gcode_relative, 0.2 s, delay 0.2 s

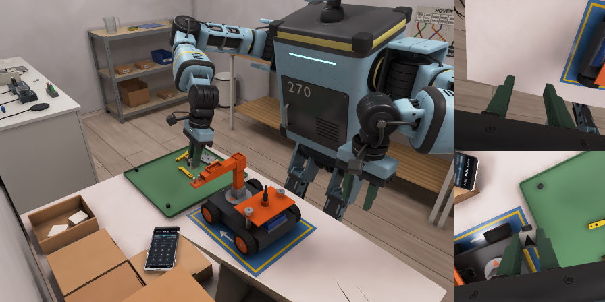R 492 -130 983, 22 -5 -97, -19 -98 1, 21. L 362 335 1048, 0 1 -100, -2 -100 -1, 42. Base. Camera 945 579 1517, -55 -66 -51, -76 65 -2

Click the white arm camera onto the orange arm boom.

T1 G91 G1 X-23.3 Y34.2 Z32.3 A0.3 B0.1 C2.7 S0.0
